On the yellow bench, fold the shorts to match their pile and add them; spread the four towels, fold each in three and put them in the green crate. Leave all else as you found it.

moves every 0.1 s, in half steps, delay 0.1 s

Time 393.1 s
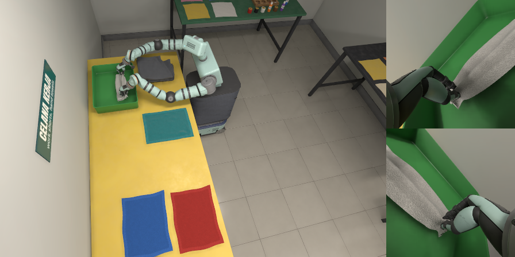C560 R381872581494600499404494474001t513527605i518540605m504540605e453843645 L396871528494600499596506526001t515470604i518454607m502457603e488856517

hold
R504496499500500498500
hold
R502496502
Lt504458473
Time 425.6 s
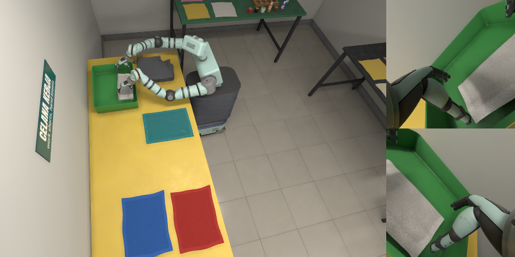C560 R386857583497600500403497474081t513489603i518588604m504589605e453838647 L401857528497600500596503526080t513511603i517411604m503410605e487852518

R542456495501500496500 L540458499501500496500e503492491
R540470495 L540470499
R530480497500500498500 L532480499500500498500
R518490497 L518490501
hold
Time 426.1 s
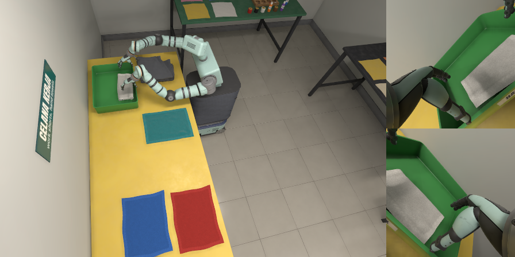C560 R395849582499600500403499474081t513489603i518588604m504589605e453833648 L409849528499600500597501526080t513511603i517411604m503410605e487851516

hold
R502496502 L504496499
hold
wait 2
R504496499
R506484501e505492491 L504484501e501486506
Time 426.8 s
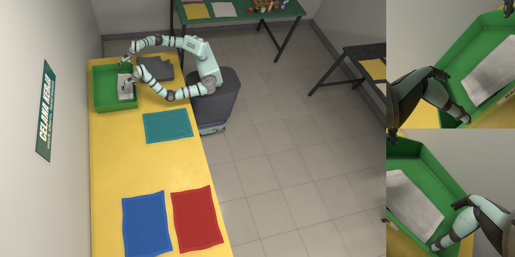C560 R395849582500600500403500474081t513489603i518588604m504589605e453832648 L409849528500600500597500526080t513511603i517411604m503410605e487851517

R506464501500500502500e510474490 L506464501e508466513
R509448503e518460485 L511448502500500502500e513448518
R509440503e521454480 L511440504e517438519
R506448501e521456478 L507448503e517436515
R502462500e519462481 L502460500e516442513
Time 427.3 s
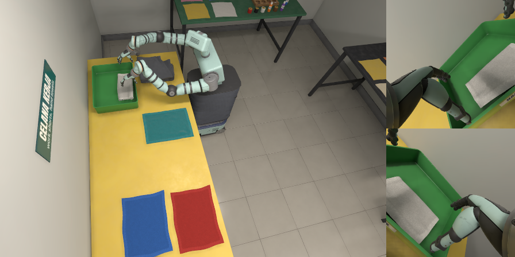C560 R396837582499600500403499474081t513489603i518588604m504589605e456823646 L410837528499600500597501526080t513511603i517411604m503410605e489841520

R500466498e519464483 L500466498e516446511
R500466500e519464483 L502466500e516446511
R502464500e519464481 L504464501e516444511
R504462501e521464478 L504464501e514442514
R502466502e520466476 L502468500e515440516
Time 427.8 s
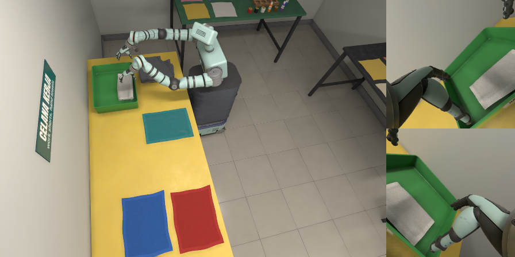C560 R395827582499600500403499474081t513489603i518588604m504589605e462812642 L410827528499600500597501526080t513511603i517411604m503410605e494825524

R500478500e522468474 L500476500e515444516
R500494498500500498500e516484475 L500492500500500498500e511460514
Re507500483 L502502500e504484510
R500502500
hold
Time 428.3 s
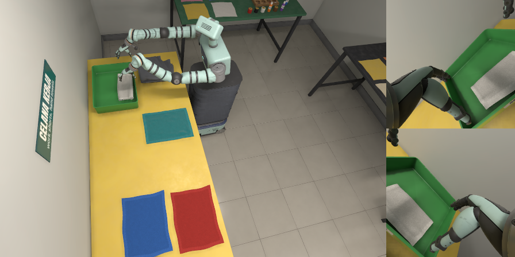C560 R395824581500600500403500474081t513489603i518588604m504589605e466806637 L409825528501600500597499526080t513511603i517411604m503410605e497814528

hold
hold
B500501500
B499506500
B499515500
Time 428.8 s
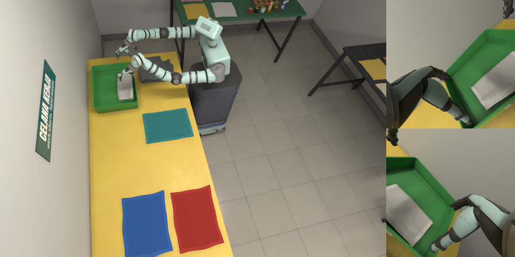C560 R395824581500600500403500474081t513489603i518589604m504589605e466807637 L409824528500600500597500526080t513511603i517411604m503410605e497815528

B498525500
B497534500
B497542500
R508494497 B496549500
B495555500
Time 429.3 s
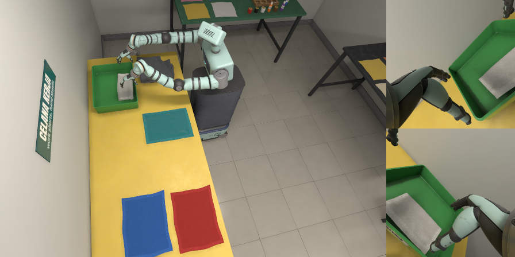C560 R401824564500600500403500474081t513489603i518588604m504589605e471806622 L415824511500600500596500526080t513511603i517411604m503410605e502815513

B495559500
B495563500
B495566500
B495567499
B495566499
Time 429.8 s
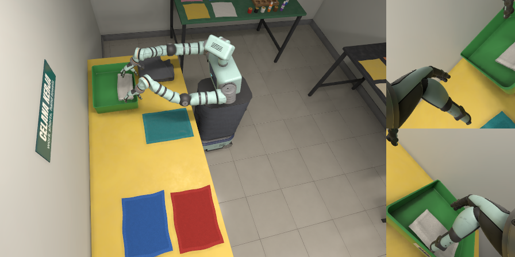C560 R413824532500600500403500474081t513489603i518588604m504589605e483807591 L427824478500600500597500526080t513511603i517411604m503410605e514815481

B495565500
B495562500
B495557500
B496551500
B497545500
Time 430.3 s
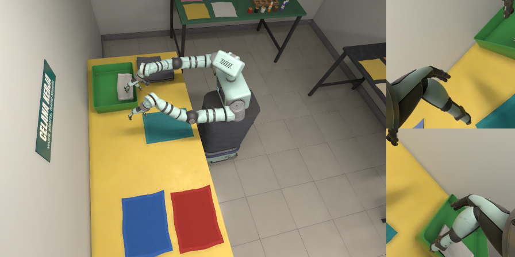C560 R424824499500600501403500474081t513489603i518588604m504589605e495807558 L439824445500600501597500526080t513511603i517411604m503410605e525815448

B497537500
B497528500
B498520500
B499511500
hold
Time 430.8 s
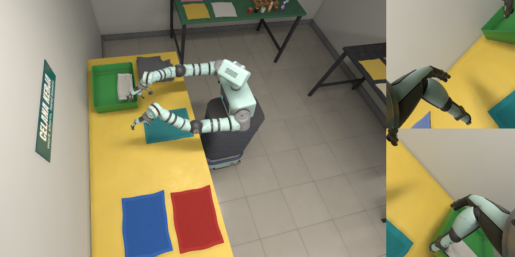C560 R430824483500600501403500474081t513489603i518588604m504589605e501807540 L445824430500600501597500526080t513511603i517411604m503410605e532815430

hold
hold
hold
hold
hold
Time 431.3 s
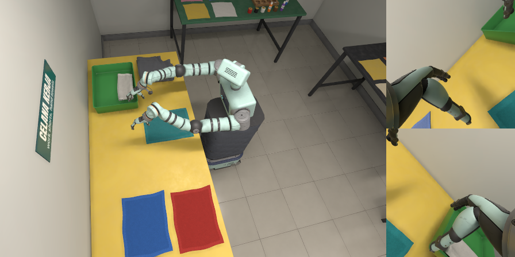C560 R430824484500600500403500474081t513489603i518588604m504589605e502807539 L444824430500600500597500526080t513511603i517411604m503410605e532815430

hold
hold
hold
hold
hold
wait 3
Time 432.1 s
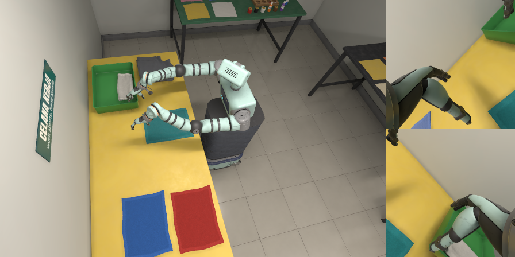C560 R430824483500600500403500474081t513489603i518588604m504589605e502807539 L444824430500600500597500526080t513511603i517411604m503410605e532815430

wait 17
R519506505t500509502i500496501m500496500 L519506505t500497501i500508501m500504500
R536516508t500515502i500491501m500490500 L536516508t500491501i500513501m500509500
R549526514t500517501i500488500m500487500 L551524512t500489501i500515501m500512500e514566487
R562532518t500512500m500487500 L562532516t500488500i501513500m500512500e522572476
R568536517t500509499i500492499m500488500 L568538517t500489500i500506500m500512500e526574475
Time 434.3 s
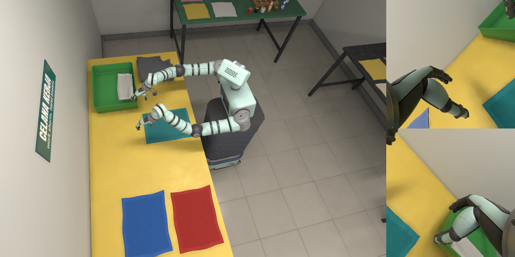C560 R438829486499600500403499474061t513504605i517577606m504579605e501813546 L452829432500600500597500526066t513501605i517425605m503420605e534825428

R568538517t500505500m500495500 L570540517t500489500i500505500m500511500e529568479
R568540517i500494500m500495500 L568540517t500494500i500505500m500502500e531562481
R568540517500502498500t500505500i500498500m500499500 L566540517500502498500t501480498i500516498m500505499e533556478
R566540517t500516498i500492500m500496500 L565542515t500498500i500501500m500502500e535554480
R564542518t500502500i500498500m500499500 L563542516t501486498i500507499m500508499e537554492
